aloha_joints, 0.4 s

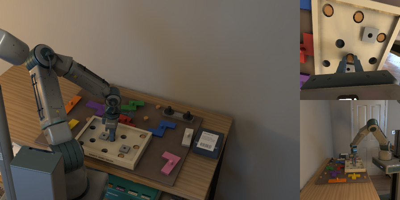R joints -43 50 -67 130 67 50 13, 432 -69 63, 0 0 -100, -99 -12 0, 22. Torso joints 539. Base. Camera -980 -472 1363, 79 14 -59, 21 -98 6
[-0.747, 0.881, -1.163, 2.263, 1.172, 0.875, 0.234, 0.20, 0.539, 0.000, 0.000, 0.000]

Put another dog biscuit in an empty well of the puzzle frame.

[-0.736, 0.889, -1.143, 2.264, 1.192, 0.864, 0.222, 0.17, 0.539, 0.000, 0.000, 0.000]
